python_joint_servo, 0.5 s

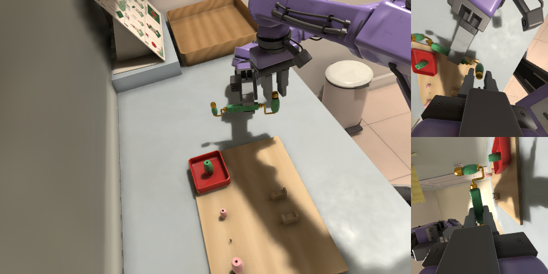R joints 72 35 107 86 -7 -54 22, 540 52 109, -8 100 -2, 0 -2 -100, 19. L joints 140 17 58 88 107 101 139, 475 50 147, 0 0 -100, -90 -43 0, 26. Torso joints 597. Base. Camera 476 623 604, 23 -67 -71, -97 -15 -18
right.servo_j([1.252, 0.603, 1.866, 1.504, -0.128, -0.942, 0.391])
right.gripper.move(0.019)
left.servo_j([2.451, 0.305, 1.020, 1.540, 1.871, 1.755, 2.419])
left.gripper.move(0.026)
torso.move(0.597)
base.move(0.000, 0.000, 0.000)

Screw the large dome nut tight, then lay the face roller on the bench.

right.servo_j([1.252, 0.604, 1.867, 1.505, -0.128, -0.942, 0.391])
right.gripper.move(0.000)
left.servo_j([2.468, 0.296, 0.998, 1.542, 1.899, 1.738, 2.747])
